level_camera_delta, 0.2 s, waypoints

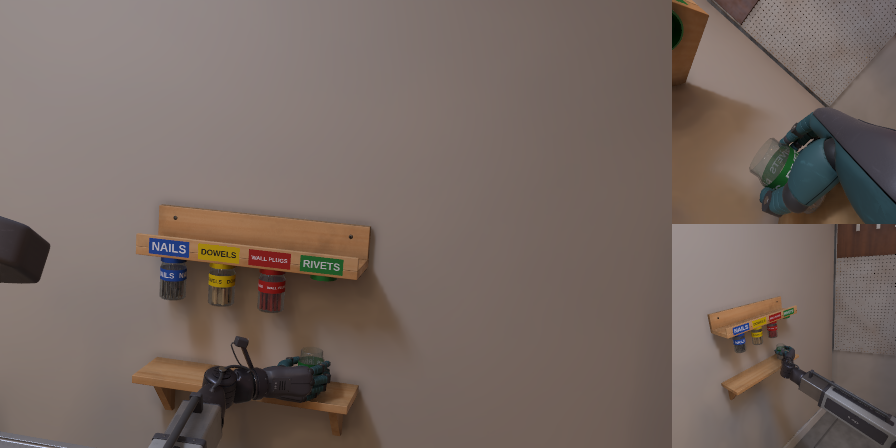R -6 627 1806, 41 0 91, 91 1 -41, 54, tips 15 8 122, 21 78 123, 4 77 124, -13 76 120, -27 79 107. Base. Camera 1588, 1 17 98, 100 -7 0

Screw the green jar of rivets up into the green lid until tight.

R500500500500500500488t501515499i500497500m501499499r500499499l500500500 B500500500
